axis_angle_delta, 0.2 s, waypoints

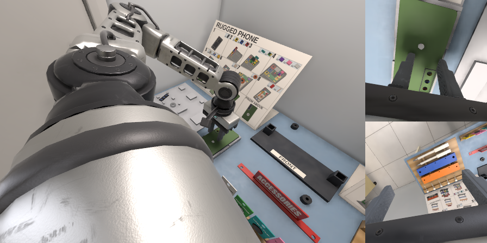R 274 -297 521, 0 0 -100, 0 100 0, 110. L 316 335 50, 0 0 -100, -21 98 0, 37. Base. Head 66 49. Camera 72 71 508, 26 60 -76, 92 -40 0

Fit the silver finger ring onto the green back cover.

right position: 0.0 0.0 0.0
left position: -1.2 3.9 0.9; gripper: 3.1
head: -0.2 0.0
